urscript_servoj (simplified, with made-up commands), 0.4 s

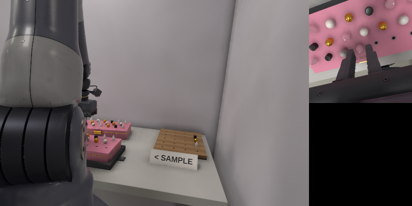R joints -48 20 113 0 47 24, 278 243 941, 0 1 -100, 40 -92 -1, 21. Torso joints 507. Base. Camera -51 -260 1174, 83 52 -19, 54 -84 6
servoj([-0.8358, 0.3516, 1.9648, 0.0061, 0.8175, 0.4215])
rq_move(205)
set_torso([0.507])
set_base([0.000, 0.000, 0.0000])

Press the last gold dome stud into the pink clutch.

servoj([-0.6105, 0.3326, 1.8977, 0.0074, 0.9059, 0.1959])
set_base([0.000, 0.000, 0.0003])
